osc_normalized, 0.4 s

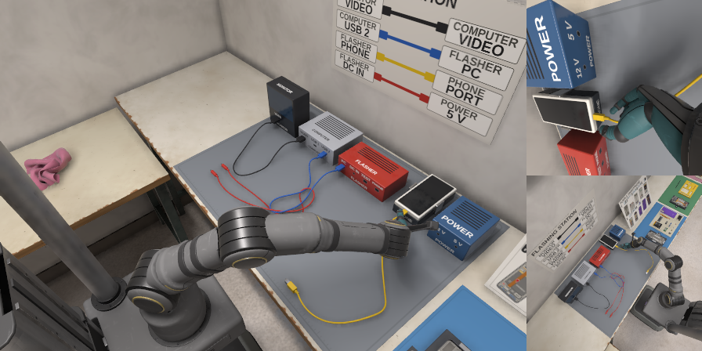R 627 -158 50, 80 58 -17, -6 -20 -98, 15, tips 13 20 104, 13 59 105, 6 36 62. Base. Camera 82 -457 796, 35 62 -70, 81 -58 -11

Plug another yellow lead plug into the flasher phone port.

[-0.502, -0.116, 0.146, -0.556, -0.085, 0.503, 0.63, 0.000, 0.000, 0.000, 0.000, 0.000, 0.000, 0.000, 0.000, 0.000, 0.000, 0.000, 0.000]
